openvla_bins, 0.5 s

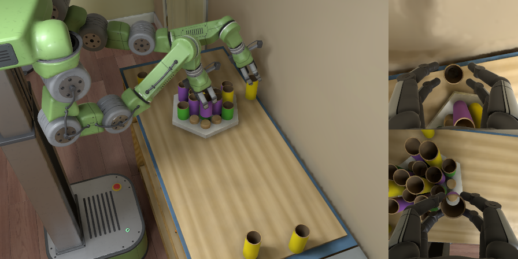R 43 -108 1450, 27 58 77, 43 64 -64, 26, tips 18 -21 146, 18 21 146, -18 22 146, -18 -23 146. L 235 -221 1608, 47 55 69, 13 73 -67, 55, tips 19 35 147, 18 -35 147, -18 -35 147, -18 36 147. Base. Camera 1165, 0 -68 -74

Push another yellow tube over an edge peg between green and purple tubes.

128 152 155 130 128 128 23 128 128 128 129 128 128 129 129 128 128 128 128 128 142 143 128 129 129 68 128 121 128 128 134 128 128 134 128 128 122 128 128 128 128
